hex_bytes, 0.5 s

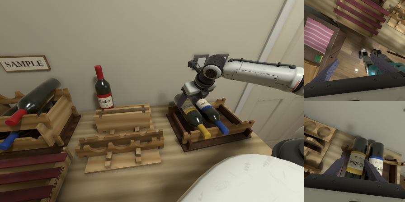R 177 375 531, -11 88 45, 94 -6 34, 80. L -390 156 -110, 0 100 0, 73 0 68, 128. Base. Head -43 34. Camera 515, 0 56 83, 100 0 0

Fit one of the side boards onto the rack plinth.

92F3B07478BC63D294B0D800800800800800800000800800800800800
